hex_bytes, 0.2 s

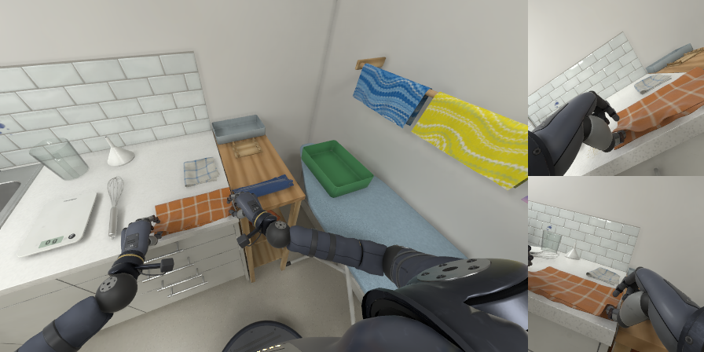R -119 549 383, -63 69 36, -26 -62 74, 10, tips 15 29 124, 15 65 125, 7 43 74, -10 41 66, -21 39 60. L -346 550 303, -7 78 63, 26 62 -74, 10, tips 15 -29 124, 15 -65 125, 6 -43 74, -10 -40 66, -21 -39 59. Base. Head -20 46. Camera 1493, 0 72 70, 100 0 0

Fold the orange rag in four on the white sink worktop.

82679B7A9800800800E4C80080080080080080080080080080080080080080080080986179E800800800E66800800800800800800800800800800800800800800800800800800800800
